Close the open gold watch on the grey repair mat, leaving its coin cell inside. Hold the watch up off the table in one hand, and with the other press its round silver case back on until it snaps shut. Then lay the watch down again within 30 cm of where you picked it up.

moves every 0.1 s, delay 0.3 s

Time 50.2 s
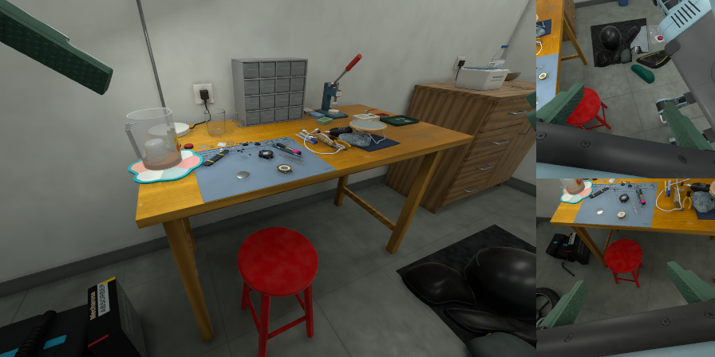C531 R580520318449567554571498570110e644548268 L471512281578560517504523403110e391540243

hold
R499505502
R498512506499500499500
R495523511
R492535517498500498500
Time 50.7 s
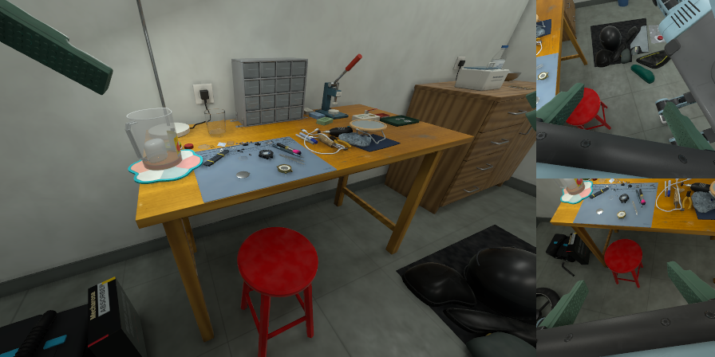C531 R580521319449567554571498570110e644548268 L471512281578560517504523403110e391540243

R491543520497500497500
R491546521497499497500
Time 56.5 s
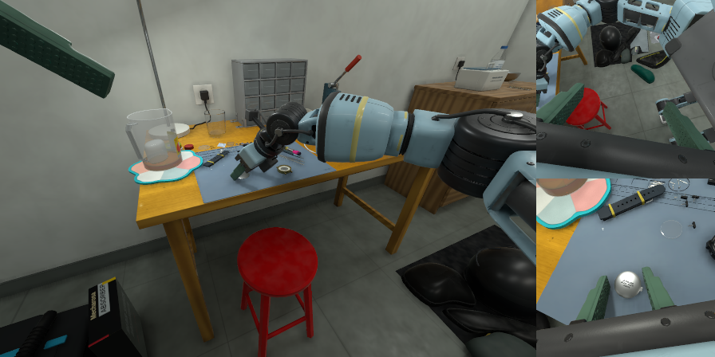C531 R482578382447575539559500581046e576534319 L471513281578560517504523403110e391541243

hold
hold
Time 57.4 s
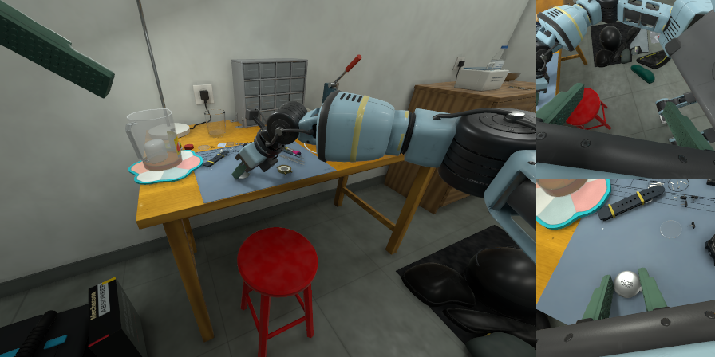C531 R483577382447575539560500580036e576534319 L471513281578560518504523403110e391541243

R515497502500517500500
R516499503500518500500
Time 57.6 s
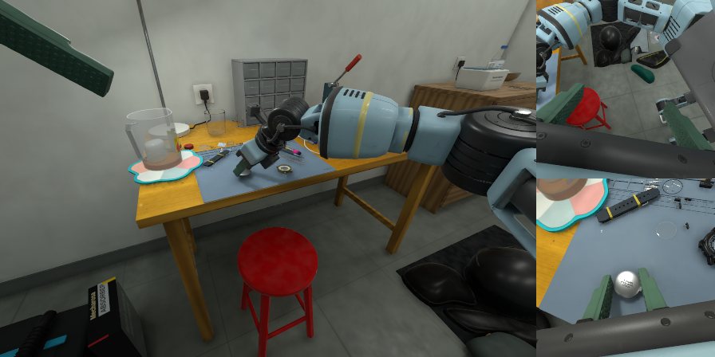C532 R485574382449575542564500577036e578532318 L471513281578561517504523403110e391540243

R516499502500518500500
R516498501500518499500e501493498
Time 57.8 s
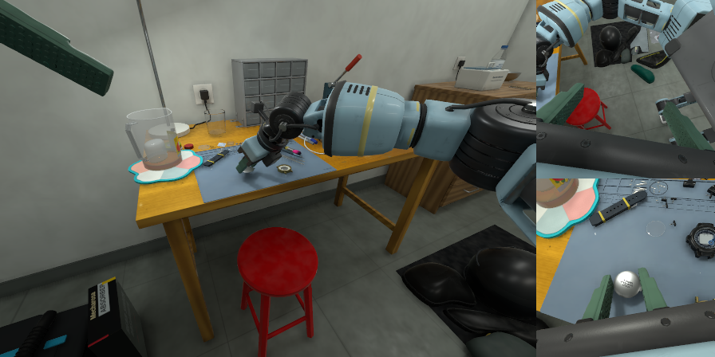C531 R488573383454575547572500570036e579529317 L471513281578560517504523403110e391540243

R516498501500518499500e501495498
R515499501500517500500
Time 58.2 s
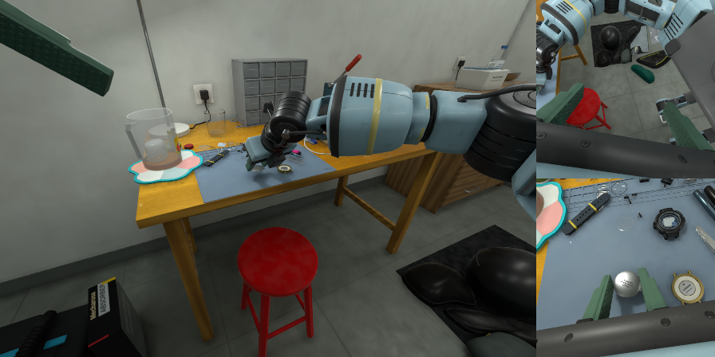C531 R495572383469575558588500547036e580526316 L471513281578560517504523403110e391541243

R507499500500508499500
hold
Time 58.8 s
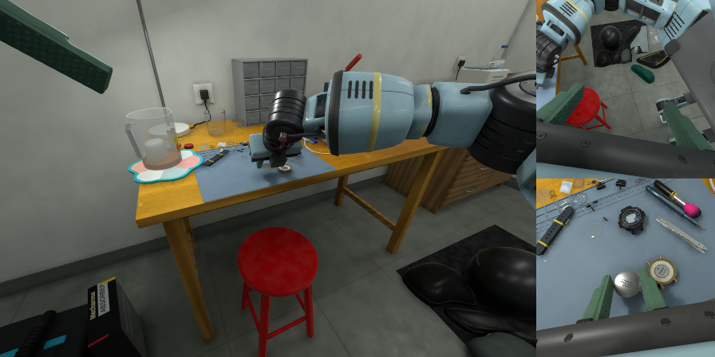C531 R501572384483575564597500526036e579523316 L471512281578560517504523403110e391540243

R503501502
R507501504
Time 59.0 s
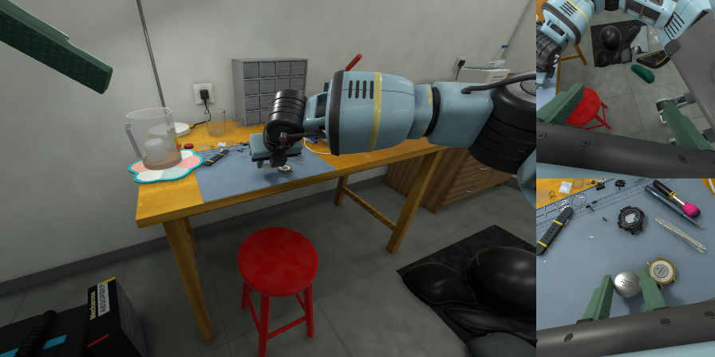C531 R501571384483575564597500526036e579523316 L471512281578560517504523403110e391540243

R513501507
R517501509
R519502510
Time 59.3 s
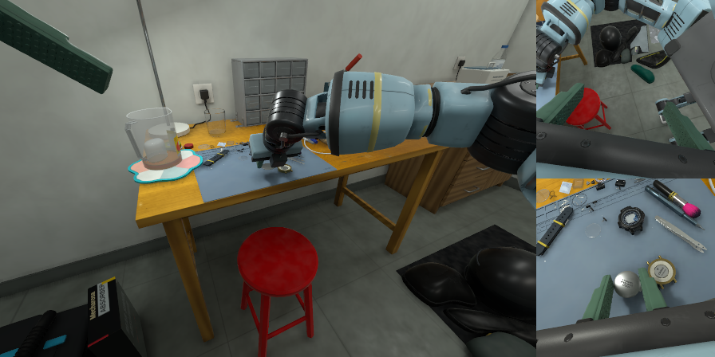C531 R502572384483575564597500526036e580523316 L471512281578560517504523403110e391540243

R519502509
R514503507e511506499
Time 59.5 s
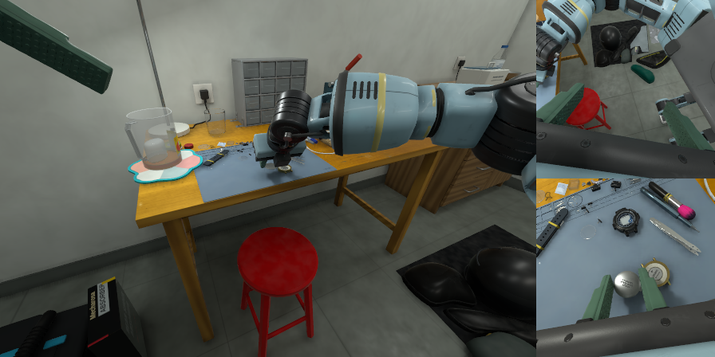C531 R505572386483575564597500526036e583524315 L471512281578560517504523403110e391540243

R509503505
R505504503
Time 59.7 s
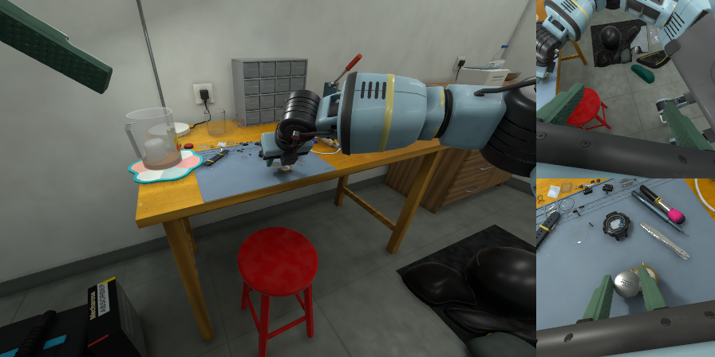C531 R509572388483575564597500526036e586524315 L471512281578560517504523403110e391540243

R502504501
R500503500
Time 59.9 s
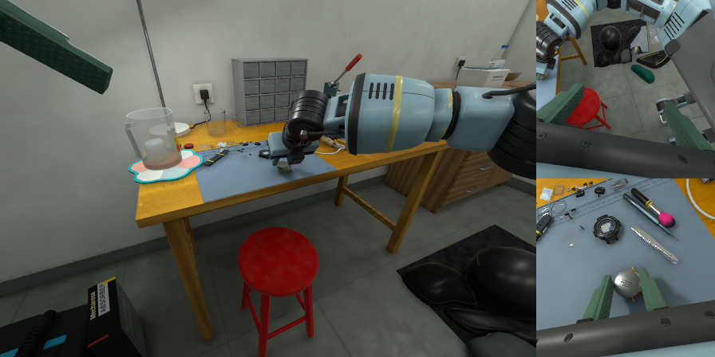C531 R512573389483575564597500526036e587526315 L471512281578560518504523403110e391540243

R500502500
hold
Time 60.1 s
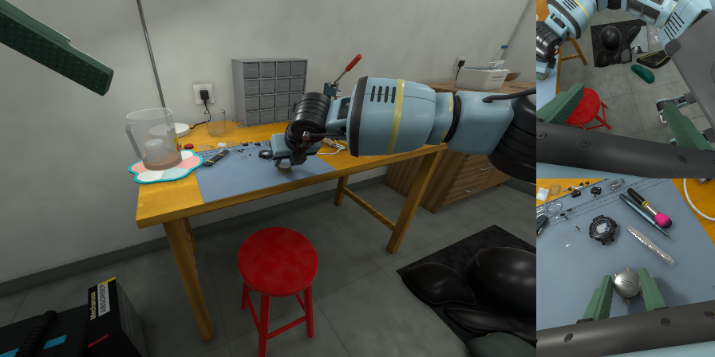C531 R513574390483575564597500526036e587527315 L471513281578560517504523403110e391540243

R499501500
hold
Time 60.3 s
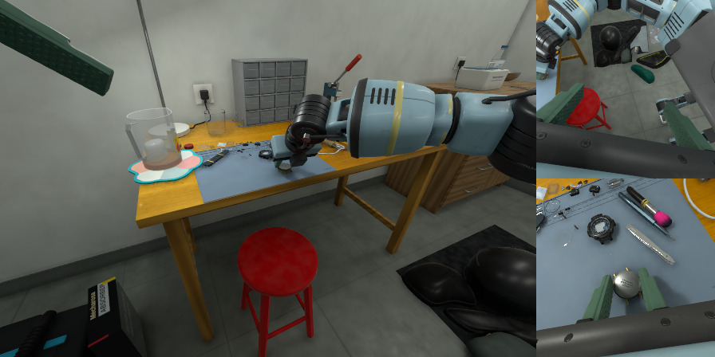C531 R513575390483575564597500526036e587527315 L471513281578560517504523403110e391540243

R500500500500500500510
hold
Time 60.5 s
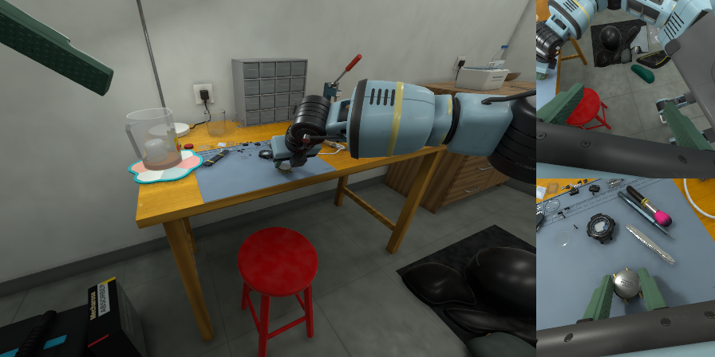C531 R513575390483575564597500526036e587527315 L471513281578560517504523403110e391540243

hold
hold
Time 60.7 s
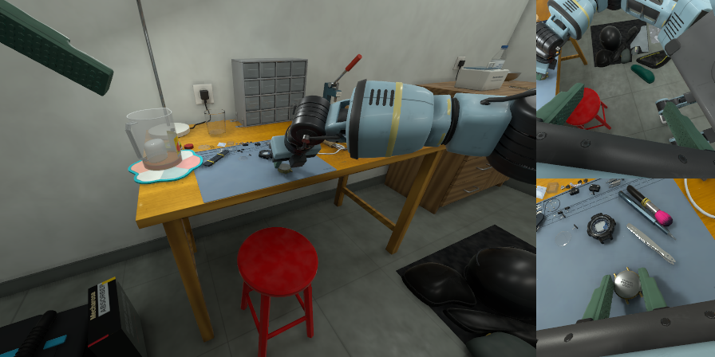C531 R513575390483575564597500526036e587527315 L471513281578560517504523403110e391540243

hold
R500498500
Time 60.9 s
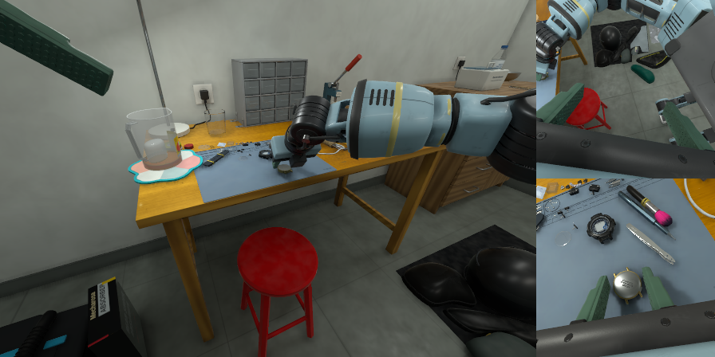C531 R513575390483575564597500526046e587527315 L471513281578560517504523403110e391540243

R500496500
R500495500
R500496500
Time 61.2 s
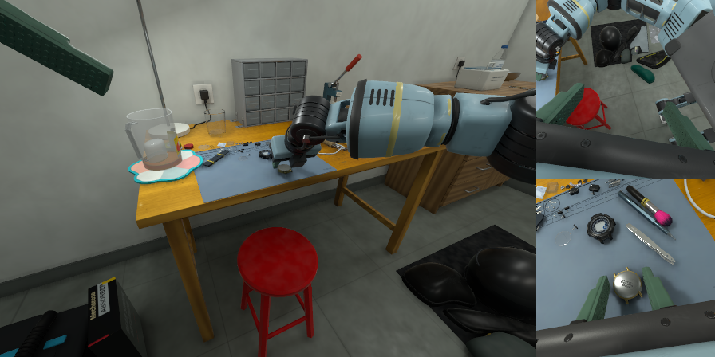C531 R513575390483575564597500526046e587527315 L471513281578560517504523403110e391540243

R500498500
hold
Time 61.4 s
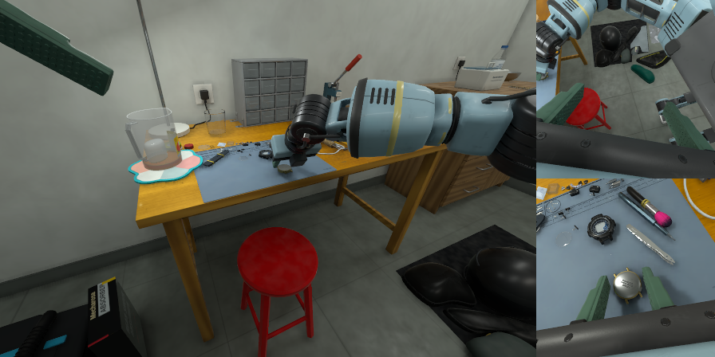C531 R513574390483575564597500526046e587526315 L471513281578560517504523403110e391540243

hold
R500500500501498501508
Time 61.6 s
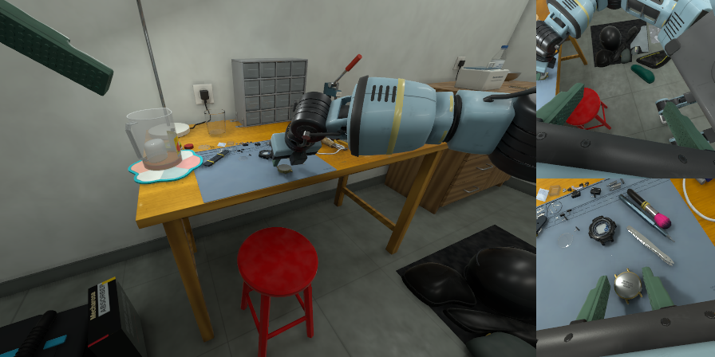C531 R513573390483575564597500526046e587526315 L471513281578560517504523403110e391540243

R499500500502495502500
R499501500504492503500
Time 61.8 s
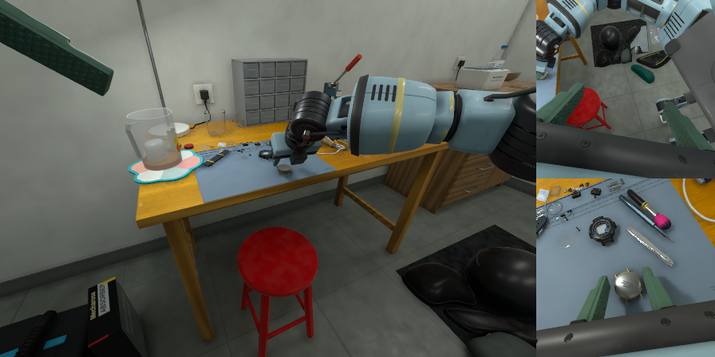C531 R513573390483575564597500526046e587526315 L471513281578560517504523403110e391540243

R500501500506489503500
R500501500507487504500
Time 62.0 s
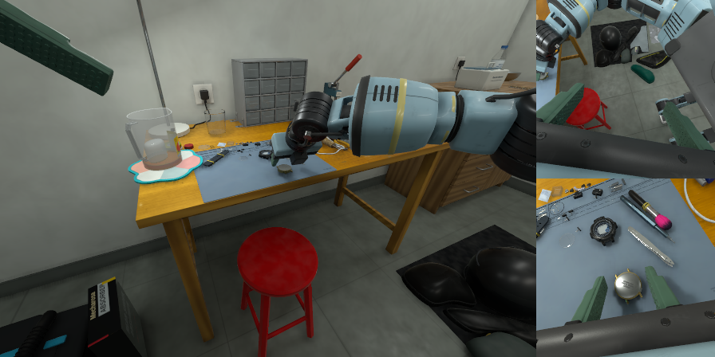C531 R513573390480574564596501529054e589526314 L471513281578560517504523403110e391540243

R499500500508486505500
R499500499508486505500
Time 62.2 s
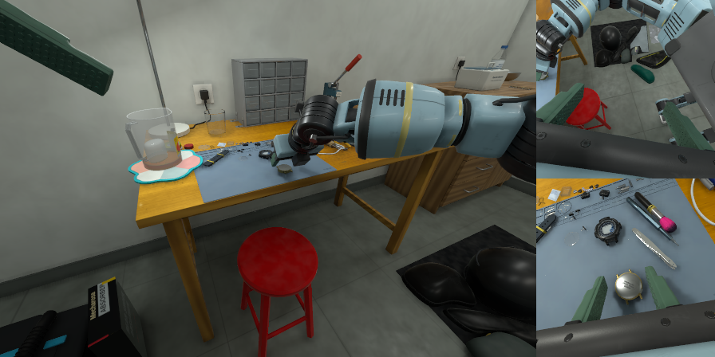C531 R513573390473571565593501537054e593528314 L471513281578560517504523403110e391540243

R499501499508486505500
R499501500508486505500e516512495
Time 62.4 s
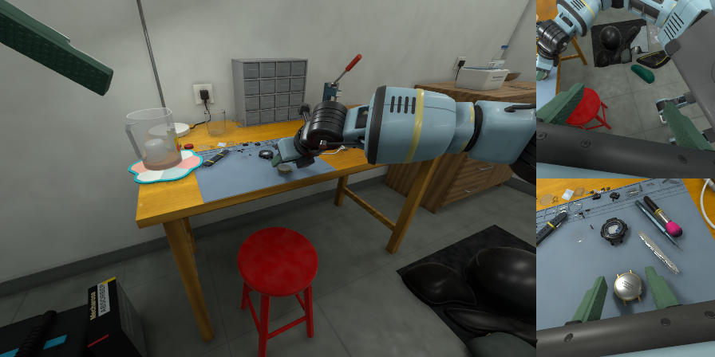C531 R512573390464565566588502547054e597530312 L471513281578560517504523403110e391540243

R499501499507486505500
R499502499506488504500
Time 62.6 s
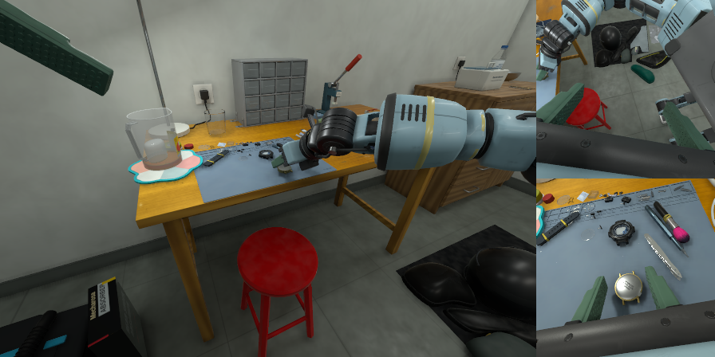C531 R512574390454560566583502556054e601532311 L471513281578560517504523403110e391540243

R500504499505491503500
R500506499
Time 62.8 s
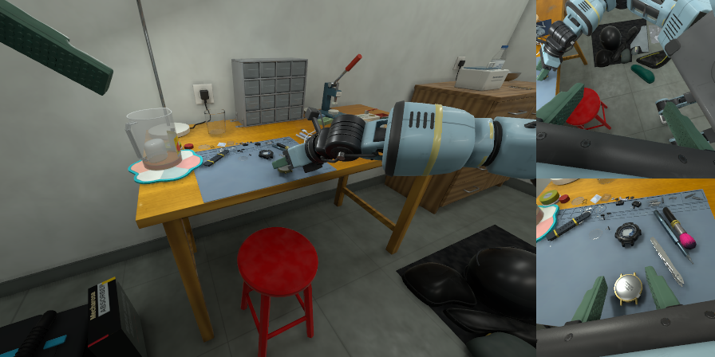C531 R512574390445554564576501565054e604534310 L471512281578560517504523403110e391540243

R500508500501498501500
R500507500500499500500
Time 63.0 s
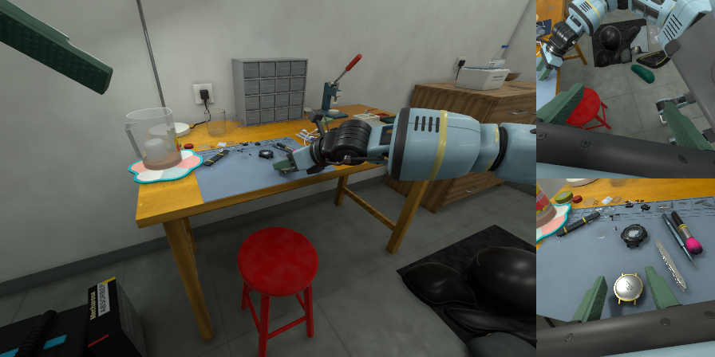C531 R512574389440551562571500570054e606535310 L471512281578560517504523403110e391540243

R501505500
hold
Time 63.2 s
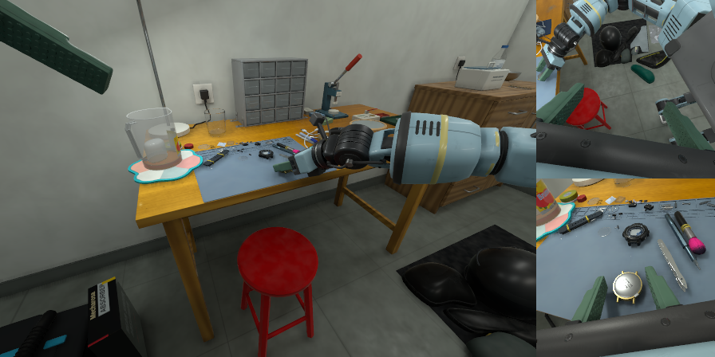C531 R512576389438550561570500571054e606536310 L471512281578560517504523403110e391540243

hold
hold
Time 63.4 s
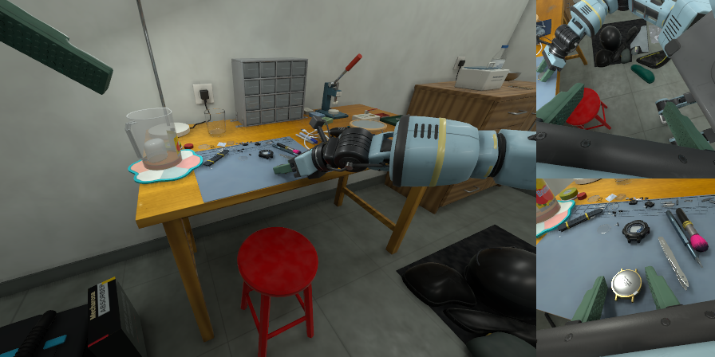C531 R512577389438550561570500571054e606536310 L471512281578560518504523403110e391540243

R500500500 L500503505499498500496
R500500500500500500460 L499506512498495501486
R499500500500500500460 L499510521497491501500
R500500500500500500460 L499513528496488501488
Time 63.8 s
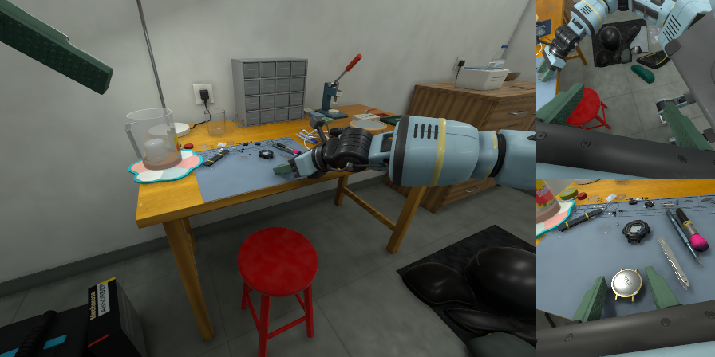C531 R512577389438550561570500571054e606536310 L471512281578561518505523403109e391540243

R500500500500500500490 L498517533495486502500
R500499500500500500490 L498518535495485503489
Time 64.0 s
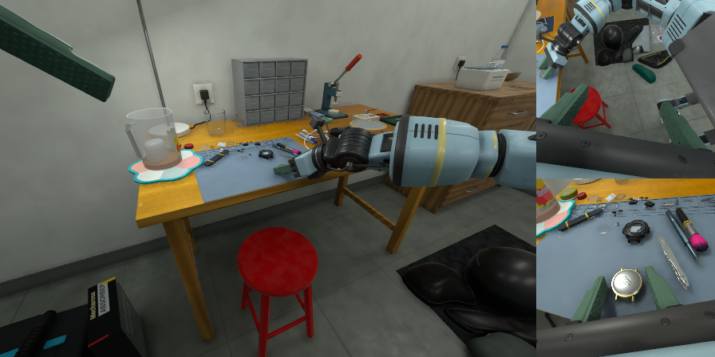C531 R512577389438550561570500571041e606536310 L471514284576561520509521403096e391540244

R499496500500500500490 L498518535495485502500
R497492499 L498517535495485502488
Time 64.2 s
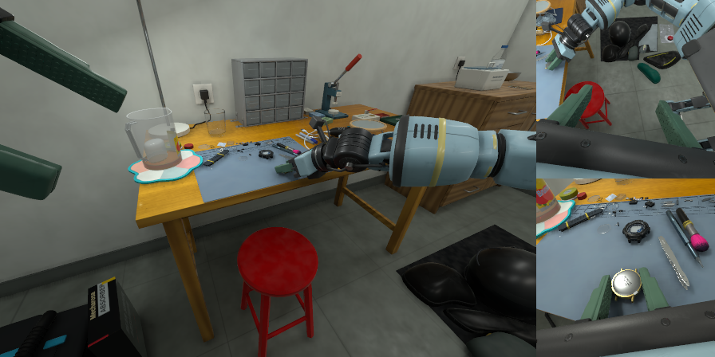C531 R512577389438550561570500571038e606536310 L471517291573563526519517403084e392540244

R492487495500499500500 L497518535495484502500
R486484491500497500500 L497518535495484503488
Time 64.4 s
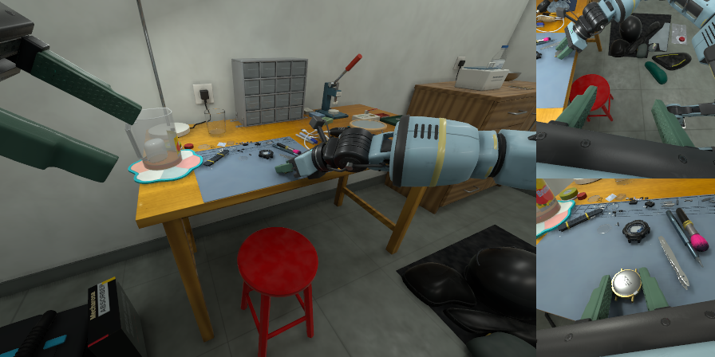C531 R512577389438550561570500571038e606536310 L470522299569566531529514405073e393540246

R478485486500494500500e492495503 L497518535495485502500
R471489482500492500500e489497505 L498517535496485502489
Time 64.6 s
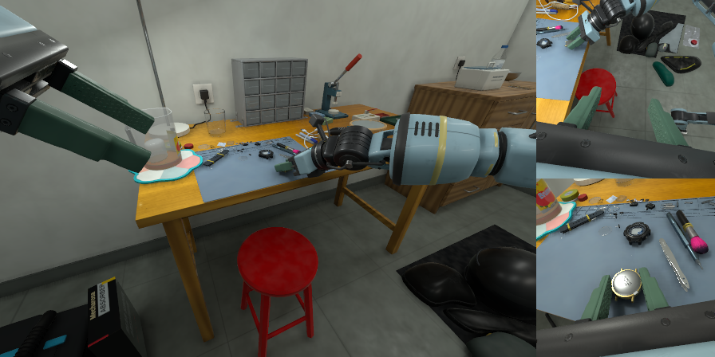C531 R511574389438550561570500571038e605535310 L470525307564568536540510409061e395540247

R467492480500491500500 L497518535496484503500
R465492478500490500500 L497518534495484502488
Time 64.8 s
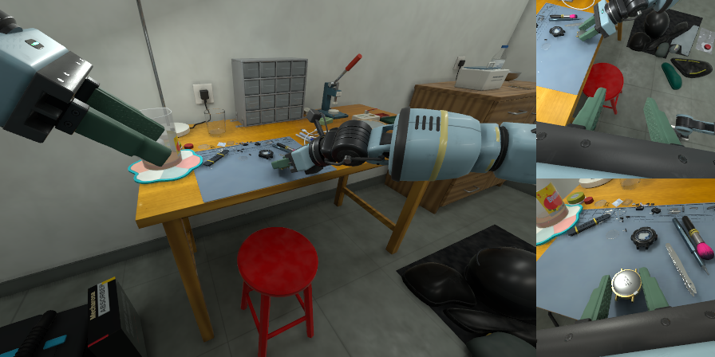C531 R507571386436550559568500573039e604534310 L469529315558571540551507414049e397539249

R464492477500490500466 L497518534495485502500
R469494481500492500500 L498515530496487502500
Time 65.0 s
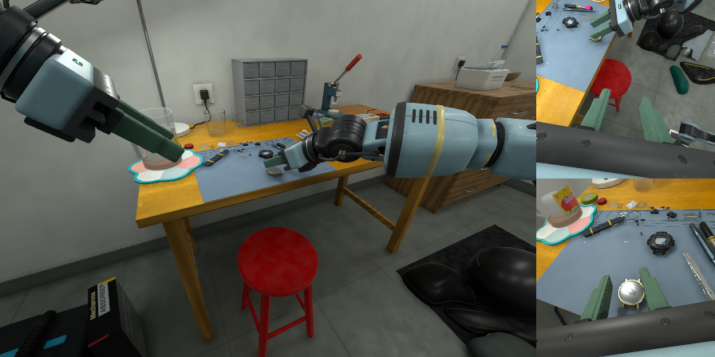C531 R500569382433550555563500578039e601533311 L469534323552573544560505420038e401538252

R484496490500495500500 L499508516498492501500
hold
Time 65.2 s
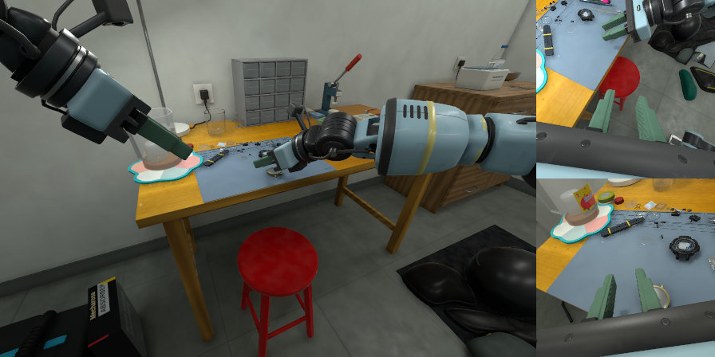C531 R492567377429550549557500582028e597531313 L468538330545576547569503428026e404537254

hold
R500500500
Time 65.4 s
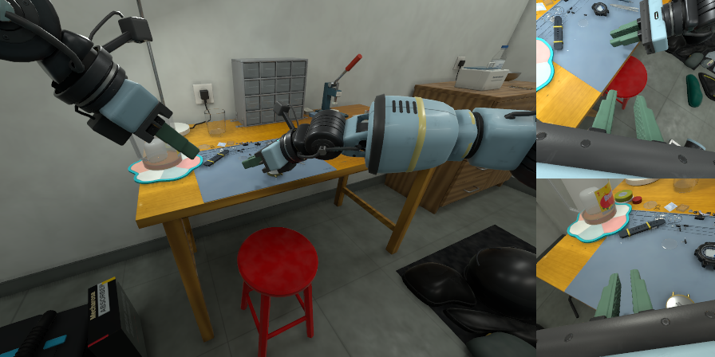C532 R486566374426550545552500585001e594530313 L468541336540578548575502434026e407536256

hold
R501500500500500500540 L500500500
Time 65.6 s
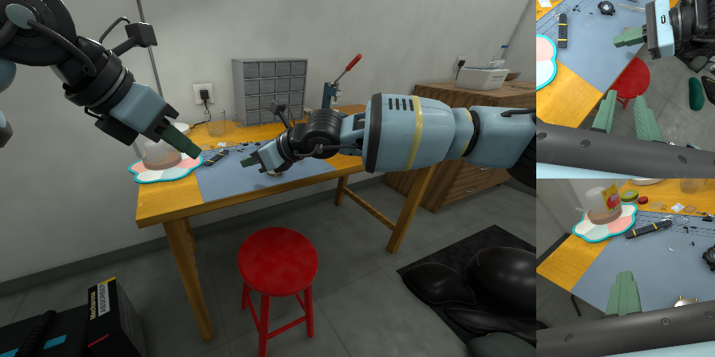C531 R486565373426550545552500586000e595530313 L467541336540578549576502435026e407536256

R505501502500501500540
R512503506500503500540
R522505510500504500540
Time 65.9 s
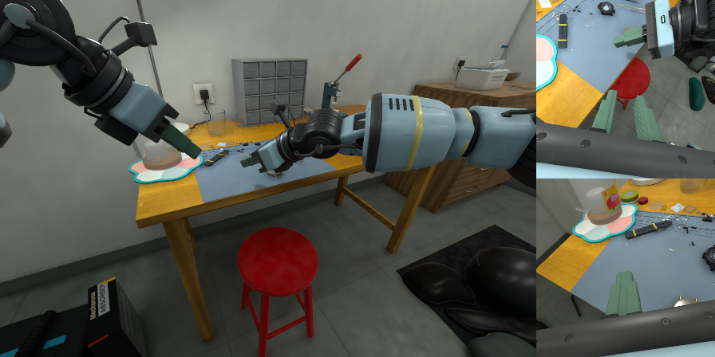C531 R486565373426550545552500586000e595530313 L467541336540578549576502435026e407536256

R530506513500506500528
R533507514500507500500
